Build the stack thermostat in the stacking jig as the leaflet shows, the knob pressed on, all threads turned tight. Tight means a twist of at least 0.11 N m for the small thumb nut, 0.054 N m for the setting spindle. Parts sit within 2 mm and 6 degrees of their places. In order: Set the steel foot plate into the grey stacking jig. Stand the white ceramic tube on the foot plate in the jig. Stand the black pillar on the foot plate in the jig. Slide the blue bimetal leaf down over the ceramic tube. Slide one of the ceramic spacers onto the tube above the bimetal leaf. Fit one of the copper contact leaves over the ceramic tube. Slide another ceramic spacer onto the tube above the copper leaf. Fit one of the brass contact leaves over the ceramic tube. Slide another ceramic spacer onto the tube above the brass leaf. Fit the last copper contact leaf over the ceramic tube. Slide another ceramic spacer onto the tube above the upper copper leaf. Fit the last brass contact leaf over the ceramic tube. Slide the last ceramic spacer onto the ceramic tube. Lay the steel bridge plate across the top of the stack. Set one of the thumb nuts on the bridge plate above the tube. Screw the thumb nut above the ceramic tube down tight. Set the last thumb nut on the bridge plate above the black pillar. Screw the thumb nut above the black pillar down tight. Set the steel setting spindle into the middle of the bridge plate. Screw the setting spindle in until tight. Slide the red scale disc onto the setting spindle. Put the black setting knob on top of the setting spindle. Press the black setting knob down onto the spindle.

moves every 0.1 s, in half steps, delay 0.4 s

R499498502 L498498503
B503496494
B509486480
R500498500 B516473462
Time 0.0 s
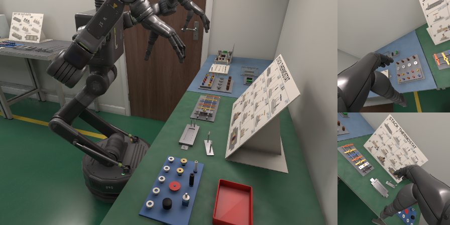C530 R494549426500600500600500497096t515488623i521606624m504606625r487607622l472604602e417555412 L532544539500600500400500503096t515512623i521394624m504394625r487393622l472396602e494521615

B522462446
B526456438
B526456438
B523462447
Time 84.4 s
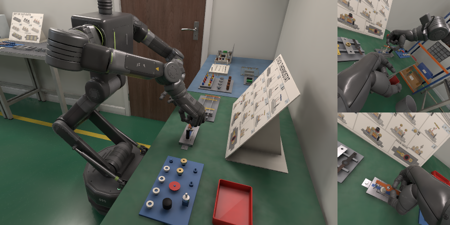C530 R521610416495599511594509467000t517535607i519554608m506544568r490541561l479540555e432534388 L496605459434521428426500568019t515477625i515429625m506456574r490460566l479461560e507593588

R500496503
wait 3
R498498503496502502500
R498498503493504507500
R499498504489504512500
R499496504489504512500
R498498503491504509500
hold
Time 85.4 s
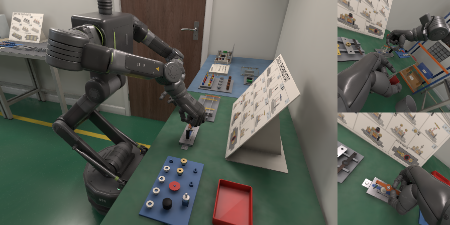C530 R521610416494599510593509466000t517535607i519554608m506544568r490541561l479540555e433534388 L496605458434521428426500568019t515477625i515429625m506456574r490460566l479461560e507593588

R499498502
hold
hold
hold
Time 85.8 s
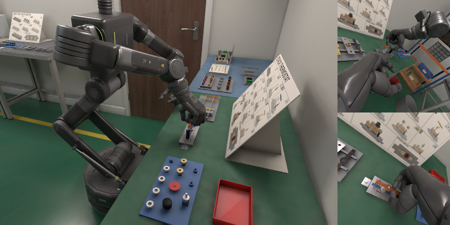C530 R520610416487599504592513462000t517535607i519554608m506544568r490541561l479540555e437532390 L496605459434521428426500568019t515477625i515429625m506456574r490460566l479461560e507593588

hold
R498498503
hold
hold
R499498502
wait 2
R500498503490500503500
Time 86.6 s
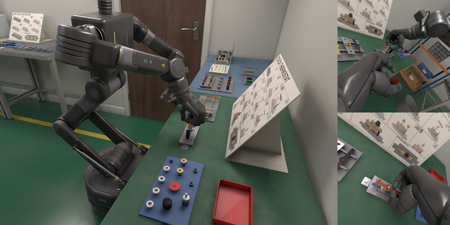C530 R520611416487599504592513462000t517535607i519554608m506544568r490541561l479540555e437532390 L496605459434521428426500568019t515477625i515429625m506456574r490460566l479461560e507593588

R501498506484500506500
R503498507477500508500e529500511
R501498506478500506500
R499500504486500505500
R498500503493500503500
R497500500
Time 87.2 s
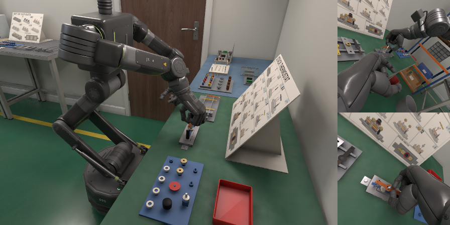C530 R521611416484599495591513461000t517535607i519554608m506544568r490541561l479540555e441532391 L496605459434521428426500568019t515477625i515429625m506456574r490460566l479461560e507593588

R498500499
R498500499
R498500499
R497500500503500500500
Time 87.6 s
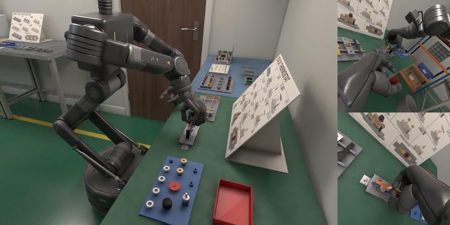C530 R520611416482598489591512460000t517535607i519554608m506544568r490541561l479540555e443532392 L496605459434521428426500568019t515477625i515429625m506456574r490460566l479461560e506594588

R499500502504500498500
R499502502507500497500
R500502503507500497500
R499500502507500497500
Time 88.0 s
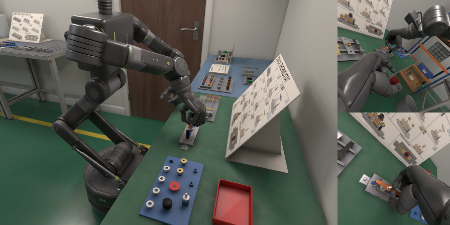C530 R520612416482598489591513460000t518535607i519554608m506544568r490541561l479540555e443532392 L496605459434521428426500568019t515477625i515429625m506456574r490460566l479461560e506594588

hold
R498496503
hold
hold
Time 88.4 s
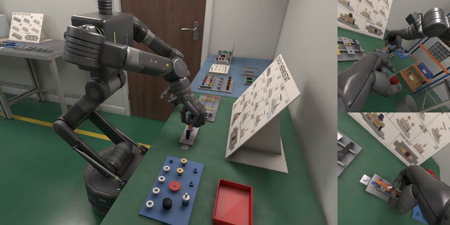C530 R521613416483598493591513461000t517535607i519554608m506544568r490541561l479540555e442533391 L496605459434521428426500568019t515477625i515429625m506456574r490460566l479461560e506594588

R499504502496500495500
R498512503494500488500
R496520502493500483500
R496520502491500481500
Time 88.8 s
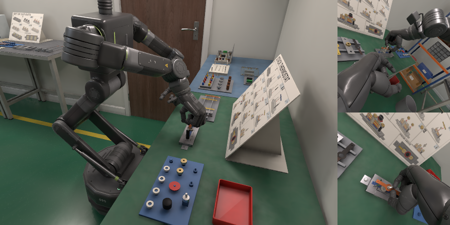C530 R520612416484599494591513461000t518535607i519554608m506544568r490541561l479540555e441533391 L496605459434521428426500568019t515477625i515429625m506456574r490460566l479461560e506594588

R498518503493500485500
R498514503i500499500r500500499
Rt500501500r500500499
R499500502t500499500i500501500r500500501
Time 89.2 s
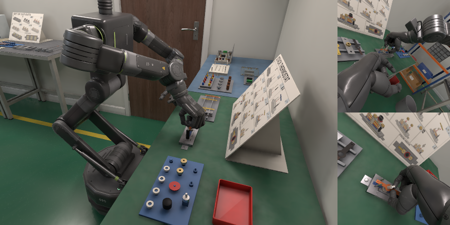C530 R520616416493599490592503461000t518535607i519554608m506544568r490541561l479540555e440536390 L496605459434521428426500568019t515477625i515429625m506456574r490460566l479461560e506594588

Rt500498500r500500501
R499496502t500497500i500503500
R499490502501500498500t500497500
R499482502t500495500i499507500m500500501l500500501
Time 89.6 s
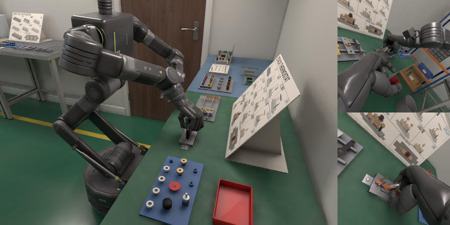C530 R521618416496599488592499461000t517535607i519554608m506544568r490541561l479540555e440538390 L496605459434521428426500568019t515477625i515429625m506456574r490460566l479461560e506594588

R499466502505500496500t500497500i499507500m500500502r500500502l500500502
R499450502510500497500t500499500m500499503l500499503
R499430502512500497500t500501500m500500504r500500502
R498422499515500496500r500500502e464474489
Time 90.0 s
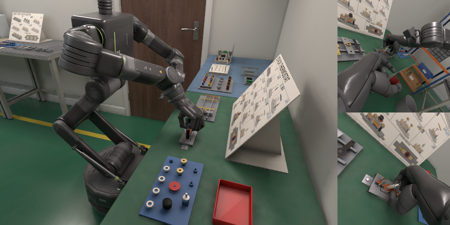C530 R521617416497599489592499461005t517531607i519558608m506544569r490541562l479540556e439537389 L496605459434521428426500568019t515477625i515429625m506456574r490460566l479461560e506594588

R497434500512500497500m500501502r500500502l501500501e469476495
R497454500
R499476502503500500500m500500501
hold
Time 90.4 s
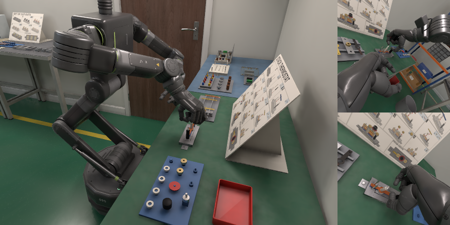C530 R521605416499600496592499461008t517530607i518563608m506543573r490540564l478539558e433534388 L496605458434521428426500568019t515477625i515429625m506456574r490460566l479461560e506594588

hold
hold
hold
Rt500497504i499504506m500500504
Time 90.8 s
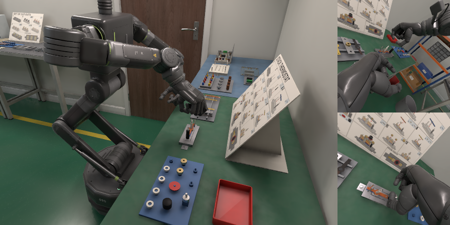C530 R521600416500600500592500461008t517530607i518563608m506544574r490541566l479539559e431532388 L496605459434521428426500568019t515477625i515429625m506456574r490460566l479461560e506594588

Rt500486513i499517514m499504521
Rt502471517i501530516m498526543
Rt499467512i504534508m499551544
Rt499474503i505520502m500555526
Rt497487498i505509499m502533505
Rt498494498i503503499m502516499
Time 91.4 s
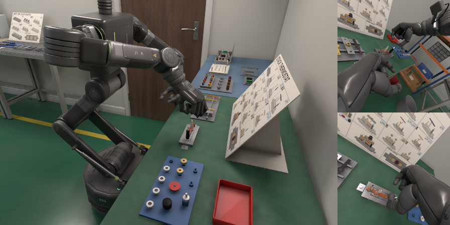C530 R521600416500600500592500461025t518521617i516576620m506545590r490541566l479539559e431532388 L496605459434521428426500568019t515477625i515429625m506456574r490460566l479461560e506594588

hold
hold
Rm500501500
Rt500510501i501497500m500495500
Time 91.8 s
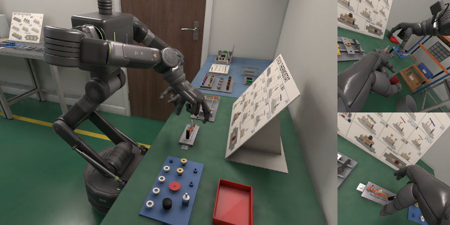C530 R521600416500600500592500461096t516490624i522604625m506601625r490541566l479539559e431532388 L496605459434521428426500568019t515477625i515429625m506456574r490460566l479461560e506594588

R497496498t500515501i501492500m500489500
R493496490500502500500t500515501i501491500m500488500
R486496478500506500500t500513500m500488500
R482496467500512500500t500514500i500492499m500488500
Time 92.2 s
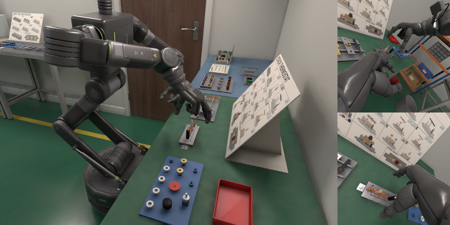C530 R521600416500600500592500461096t515490623i523601626m507605625r490541566l479539559e431532388 L496605459434521428426500568019t515477625i515429625m506456574r490460566l479461560e506594588

R478496455500516500500t500513500i500491499m500488500
R474496444500520500500t500512500i500490500m500488500
R470494436498526499500t500510500i500488500m500488500
R466494431498530499500t500508500i500488500m500488500
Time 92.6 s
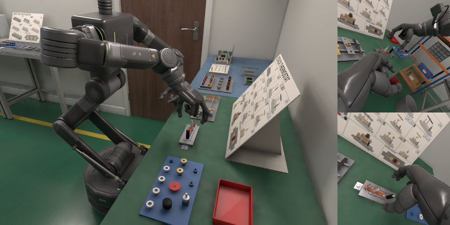C530 R519600412500600500590500457065t515510624i524590626m507589625r490541566l479539559e427533387 L496605459434521428426500568019t515477625i515429625m506456574r490460566l479461560e506594588

R465494428500532500500t500503500i500488500m500493500e465506497
R465496428500534500500t500502500i500495500m500495500e468502497
R467494429500536500500t500502500i500496500m500497500
R466494431500536500500t500503499m500498499
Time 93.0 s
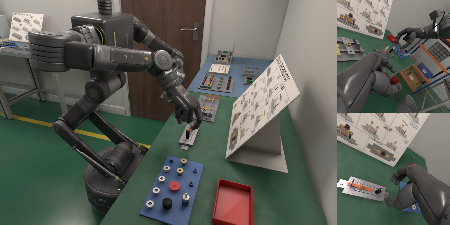C530 R513599400500600500583500444036t515523624i524575625m507573625r490541566l479539559e420535385 L496605458434521428426500568019t515477625i515429625m506456574r490460566l479461560e506594588

R467494429499534502500t499500500m500499500
R466496431499532502500t500501500i500499500m500499500
R468494435497530500500t500503500i499498500m500498500r500500498l500500499
R471496442498528499500t500500501i500499500m499500500r500500501l500500501
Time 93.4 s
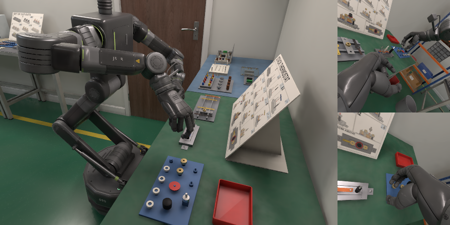C530 R508599387501600500570500428028t515525624i524568626m507568625r490541566l479539559e415536385 L496605459434521428426500568019t515477625i515429625m506456574r490460566l479461560e507593588

R477498454500522500500t500500501m500501500l500500501
R483502463500518500500t500499500i500501500m500501500r500500501
R488508476500514500500
R492514487500512500500
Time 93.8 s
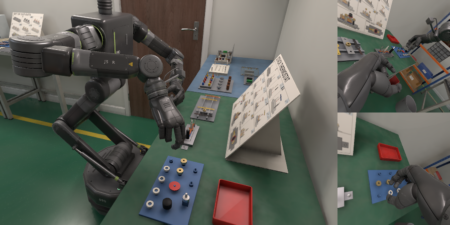C530 R501598373500600500551500414023t515528624i524566625m506566625r490540565l479539559e410538384 L496605458434521428426500568019t515477625i515429625m506456574r490460566l479461560e507593588

R496524495500510500500
R498526499499508502500
R499522502497506500500
R499512502
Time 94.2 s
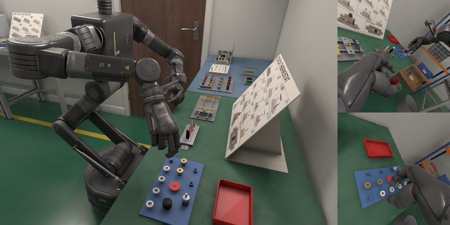C530 R498600367500600500543500410025t515527624i524567626m506567625r490540566l479539560e409539384 L496605459434521428426500568019t515477625i515429625m506456574r490460566l479461560e507593588

R500504503
R499500502500500500500
hold
hold
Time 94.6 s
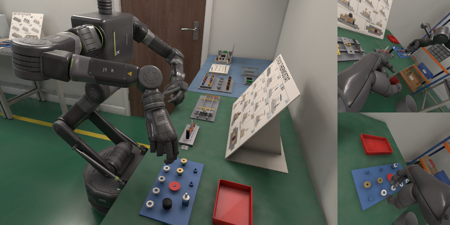C530 R498605367500600500538500407025t515527624i524567626m506567625r490540566l479539560e411539384 L496605459434521428426500568019t515477625i515429625m506456574r490460566l479461560e507593588

hold
hold
hold
R499494502
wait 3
R499508504e502494497
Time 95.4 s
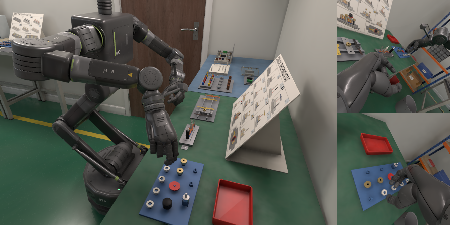C530 R498605366500600500538500407025t515527624i524567626m506567625r490540566l479539560e411539384 L496605459434521428426500568019t515477625i515429625m506456574r490460566l479461560e507593588

R499520504
R500532503
R499538502
R499538502
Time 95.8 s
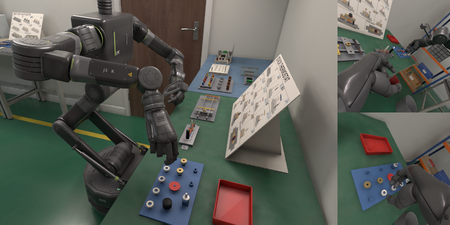C530 R498605366500600500538500407025t515527624i524567626m506567625r490540566l479539560e411539384 L496605459434521428426500568019t515477625i515429625m506456574r490460566l479461560e507594588

R499530502e500516500
R499522502
R499514502t500503500i500497500m500498500
R500506503t500505500i500495500m500496500
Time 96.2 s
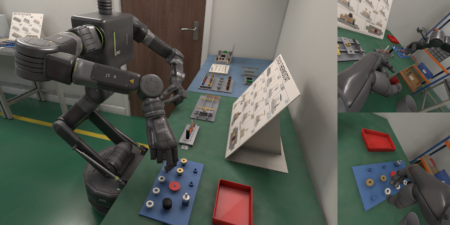C530 R498612367500600500538500407025t515527624i524567626m506567625r490540566l479539560e413540384 L496605459434521428426500568019t515477625i515429625m506456574r490460566l479461560e507594588

R500500503t500505500i500495500m500496500
Rt500504500i500494500m500496500
R499498502t500504500i500494500m500496500
Rt500504500i500494500m500496500
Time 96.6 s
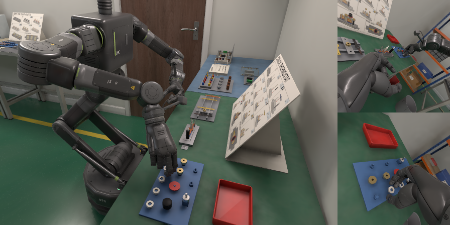C530 R498616367500600500538500407020t515529624i524564626m506565625r490540566l479539560e414542384 L496605458434521428426500568019t515477625i515429625m506456574r490460566l479461560e507594588

Rt500501500i500498500m501500500
Rt500505498i499497498m500499499r500500499l500500499
R498496503t501507498m500498499r500500497l500500497
R498492503t501508498i499496499m499496499
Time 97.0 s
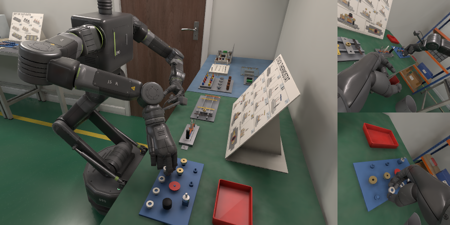C530 R498616366500600500538500407013t515532625i524559626m506561625r490540566l479539560e414542384 L496605459434521428426500568019t515477625i515429625m506456574r490460566l479461560e507594588

R499484502t501507498r500500497l501500497
R499474502t501506499i499495499r500500497
R499468502r500500497l501501498
R498466503
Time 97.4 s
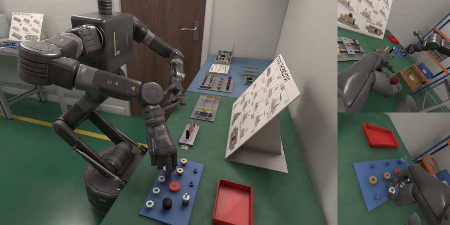C530 R498616367500600500538500407012t515533624i524559625m507561625r490540564l478539558e414542384 L496605459434521428426500568019t515477625i515429625m506456574r490460566l479461560e507594588

R498468503
Rt501507498r500501499l500501499
R499488502
hold
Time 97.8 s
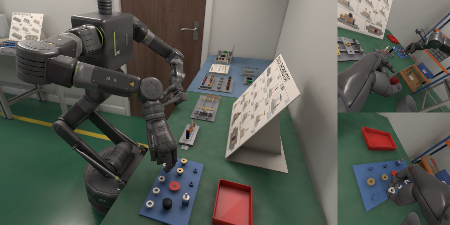C530 R498611366500600500538500407011t515533625i524558626m506561625r490540560l479540555e412541384 L496605459434521428426500568019t515477625i515429625m506456574r490460566l479461560e507594588

hold
R505490514500496500500
R512482528500490500500
R523466556500478500500
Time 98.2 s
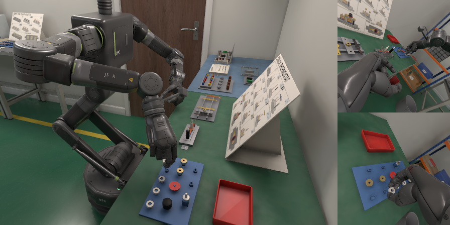C530 R498609367500600500538500407011t515533625i524558626m506561625r490541560l479541554e411541384 L496605459434521428426500568019t515477625i515429625m506456574r490460566l479461560e507594588

R531456579500466500500
R541454601500454500500e516482499
R545464609498444499500e522480501
R547476613498440499500
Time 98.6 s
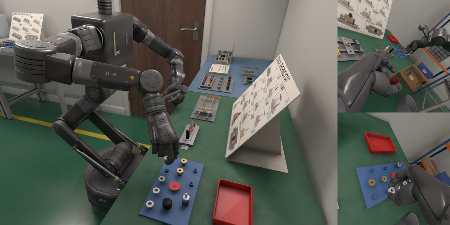C530 R500606371500600500544500410011t515533625i524558626m506561625r490541560l479541554e412540384 L496605458434521428426500568019t515477625i515429625m506456574r490460566l479461560e507594588

R546486614500440500500
R548490618500442500500
R549492620500444500500e556486508
R543494608500452500500e556482511
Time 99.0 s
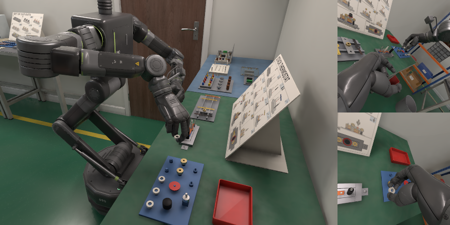C530 R509599391500600499571499430011t515533625i524558626m506561625r490541560l479541554e416537385 L496605459434521428426500568019t515477625i515429625m506456574r490460566l479461560e507594588

R536500587500464500500e551486512
R524514559501478498500
R513526534
R502532514
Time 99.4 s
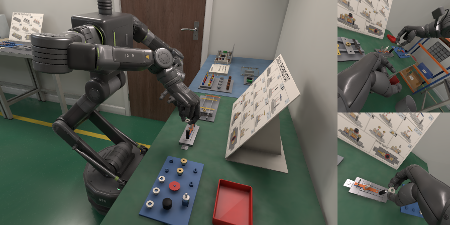C530 R518598412500600499592499460011t515533625i524558626m506561625r490541560l479541554e426535386 L496605459434521428426500568019t515477625i515429625m506456574r490460566l479461560e506594588

R498528506
R499524502
R499518502
R499512502
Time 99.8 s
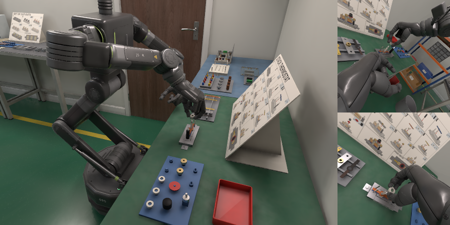C530 R522603420501600499595499469011t515533625i524558626m506561625r490541560l479541554e432535388 L496605458434521428426500568019t515477625i515429625m506456574r490460566l479461560e506594588

hold
hold
hold
R499498504493500503500
